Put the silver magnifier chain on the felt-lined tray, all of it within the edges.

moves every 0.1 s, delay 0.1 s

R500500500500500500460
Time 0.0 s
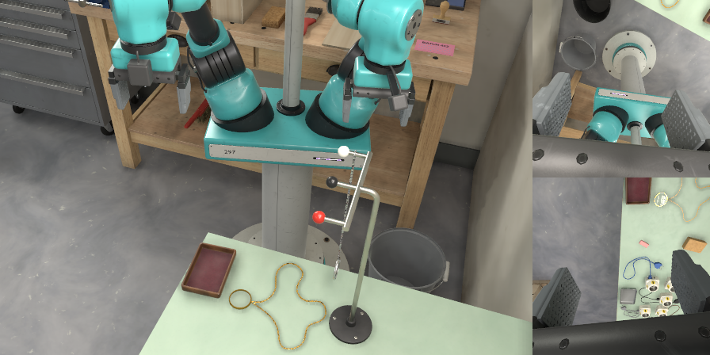C543 R452632433500600501599500489094 L550649448500600500401500510094

R502501501501501499460
R505502501502503497460
R512505502504507493462
R519508504507511489500
R526511505509514486500
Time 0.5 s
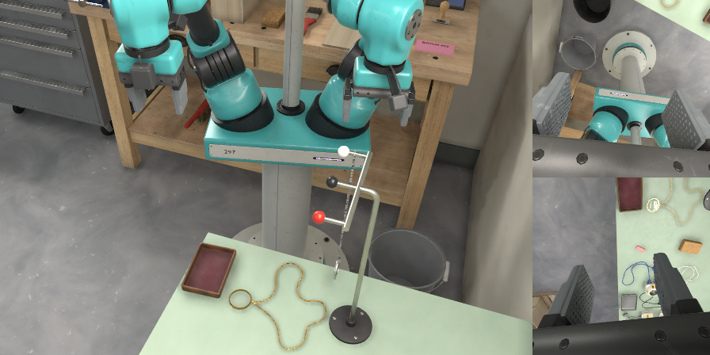C543 R456634434508600505598494482057 L550649448500600500401500510094

R530512505511517483500
R533512505512519481500
R532511504512518481500
R533511503512518481500
R533512502512519481500
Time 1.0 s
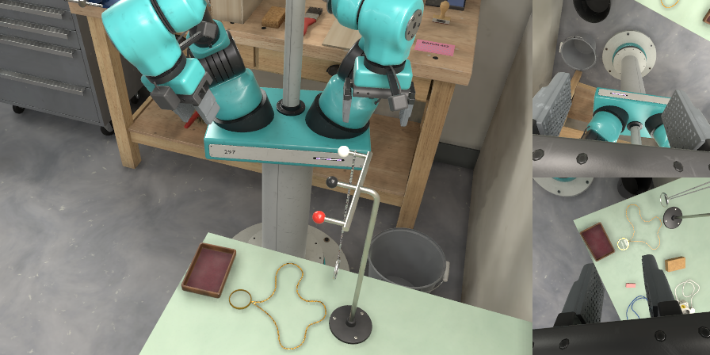C543 R473640436543589517580472448042 L550649448500600500401500510094

R533511501512519481500
R533511500511519481500
R532511499511519482500
R532510498512519481500
R531510497512518481500
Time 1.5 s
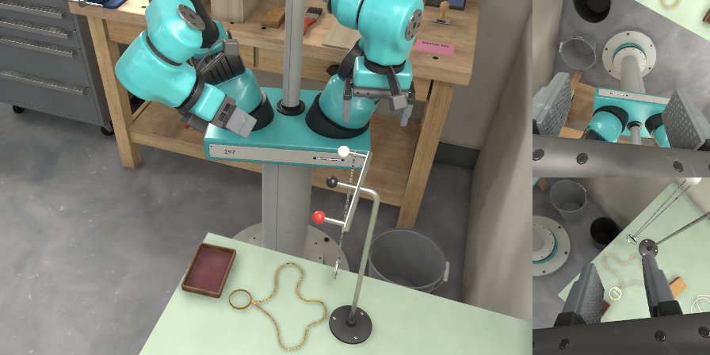C543 R491646436575565512544465417042 L550649448500600500401500510094

R531510496511519481500
R531509495511519481500
R530509494512519482500
R529510492512519482500
R529509492511519482500
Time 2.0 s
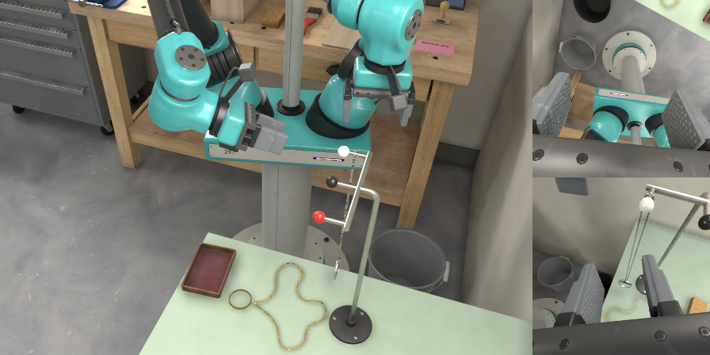C543 R508651433594534493501477403042 L550649448500600500401500510094

R527509491510518482500
R523508491509515485500
R517507492508512488500
R511503496505508492500
R505502498502504496500
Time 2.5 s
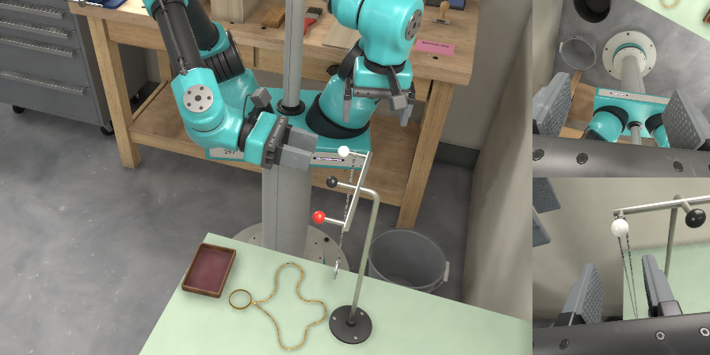C543 R521655429595511470470499405042 L550649448500600500401500510094

hold
hold
R501500500
R504503499
R507507498
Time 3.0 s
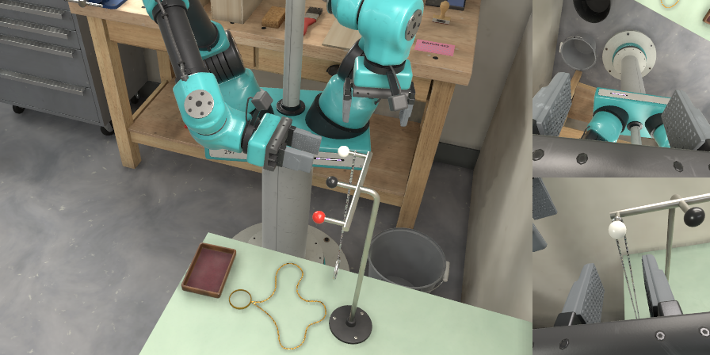C543 R522656428594509468468500405042 L550649448500600500401500510094

R512513495
R518518493
R521520493
R522518493
R524515492
